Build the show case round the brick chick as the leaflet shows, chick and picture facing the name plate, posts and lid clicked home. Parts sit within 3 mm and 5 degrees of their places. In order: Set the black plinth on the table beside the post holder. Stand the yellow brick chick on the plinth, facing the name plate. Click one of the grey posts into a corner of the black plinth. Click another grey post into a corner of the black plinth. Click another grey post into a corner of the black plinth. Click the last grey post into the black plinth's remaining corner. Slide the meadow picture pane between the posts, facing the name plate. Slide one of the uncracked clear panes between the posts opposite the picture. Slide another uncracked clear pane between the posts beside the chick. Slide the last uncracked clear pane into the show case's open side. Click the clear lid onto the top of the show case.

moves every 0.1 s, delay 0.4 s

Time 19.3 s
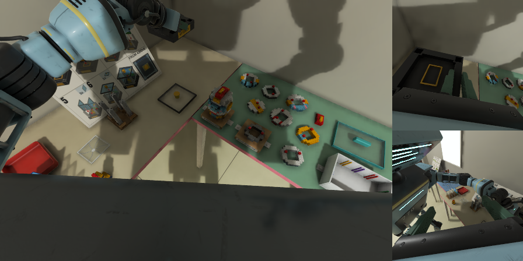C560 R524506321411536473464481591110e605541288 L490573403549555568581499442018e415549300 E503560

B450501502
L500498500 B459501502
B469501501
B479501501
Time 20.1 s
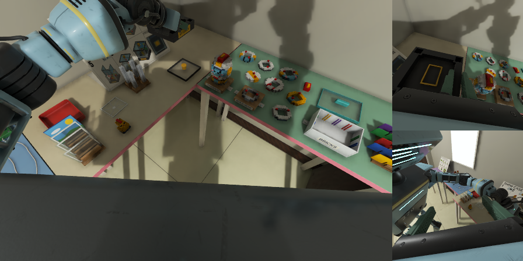C560 R524506321411536473464480591110e605541291 L490573403549554568581499442018e415549304 E503560

hold
hold
hold
hold
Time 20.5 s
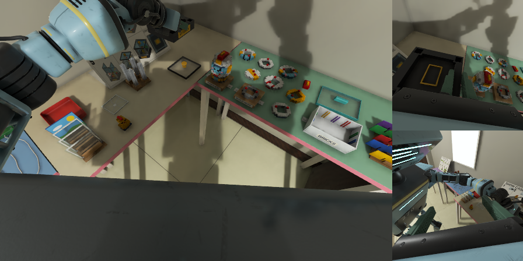C561 R524506321411536473464481591110e605541291 L490573403549555568581499442018e416549304 E503560

hold
hold
L495494493
L489490485
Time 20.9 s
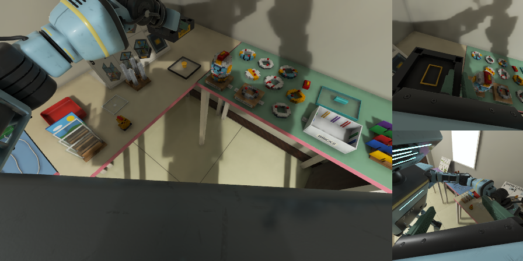C560 R524506321411536473464481591110e605541291 L490573403549555568581499442018e416549304 E503560

L481487476
L475487468501501501500
L471490463
L470496460
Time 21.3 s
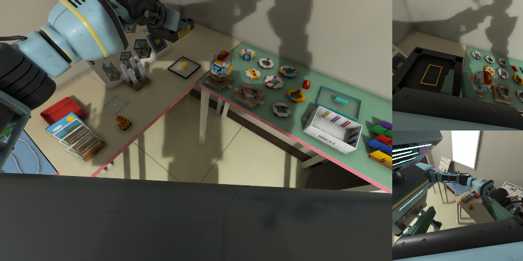C560 R524506321411536473464481591110e605541291 L489572401549555568581499442018e411548303 E503560

L472499458501502500500
L475501458
L481512463e470503475
L487525470500501501500
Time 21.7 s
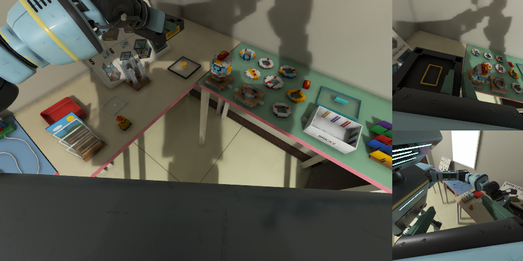C560 R524506321411536473464481591110e605541292 L478568387549554568581500442018e393548294 E503560

L493538481
L496546492501501501500
L498550496
L498550496501501501500e501520495
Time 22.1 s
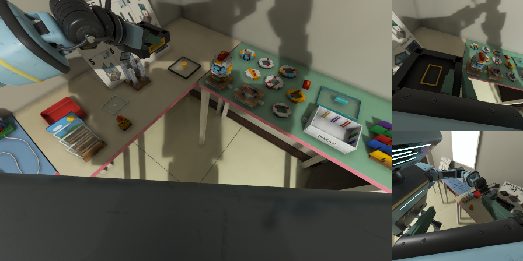C560 R524506321411536473464481591110e605541292 L468572370550554568580500441018e379551283 E503560

L499550495
L498548496
L498546496500501501500
L498542497
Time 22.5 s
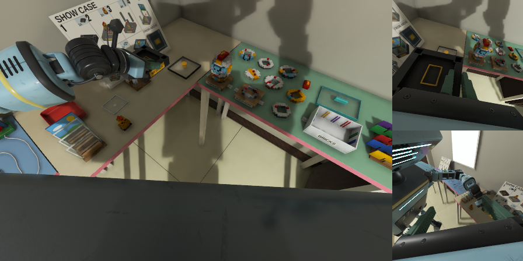C560 R524506321411536473464481591110e605541291 L466592366551554567580500439018e378560279 E503560

L498531497
L499522497e504510498
L499513499
L499510499
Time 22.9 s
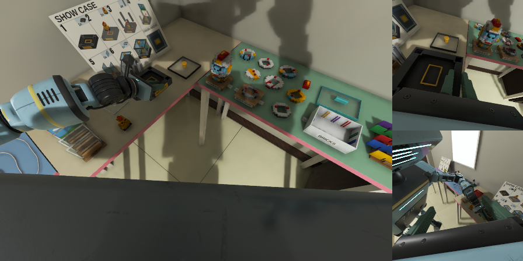C560 R524506321411536473464481591110e605541292 L466614365552554566579499438018e381570277 E503560

L500508499501500501500
L500506500
L500504500
hold
